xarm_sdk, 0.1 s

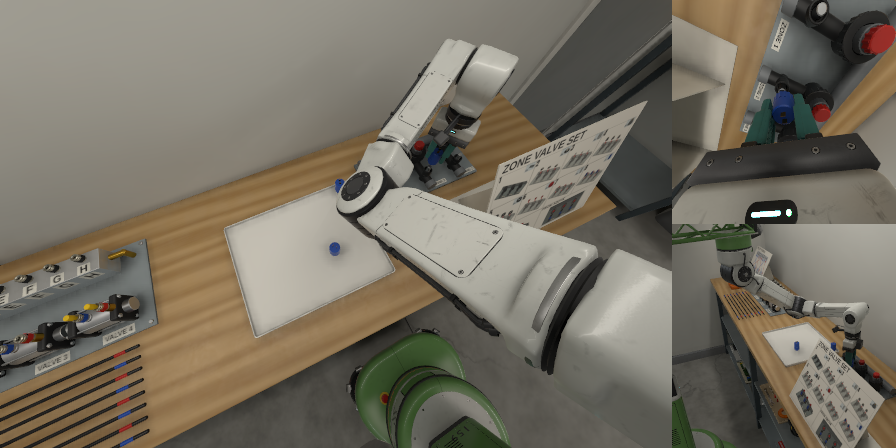R 726 -274 122, 0 0 -100, 85 53 0, 29. Base. Head -28 68. Camera 493 168 629, 33 -18 -93, -47 -88 0
arm.set_servo_cartesian([725.7, -274.2, 121.7, 179.9, -0.3, 121.8])
arm.set_gripper_position(263)
base.move(0.0, 0.0, 0.0)
head.move(-28.0, 68.0)

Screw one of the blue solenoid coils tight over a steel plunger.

arm.set_servo_cartesian([719.7, -330.5, 122.4, 179.7, 0.1, 131.6])
arm.set_gripper_position(3)
head.move(-28.1, 67.9)
